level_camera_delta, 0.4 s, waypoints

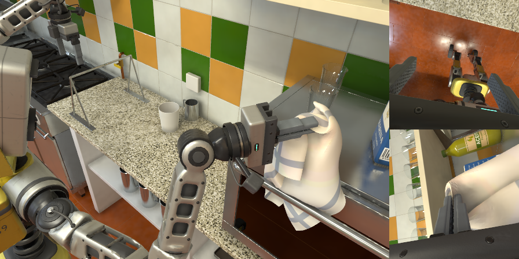R 207 317 429, 97 -12 19, 10 99 11, 2. L -435 433 993, 0 100 0, 74 0 -68, 110. Camera 1872, 0 61 80, 100 -1 0

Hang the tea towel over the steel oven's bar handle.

R515544515495500505502 L500500500
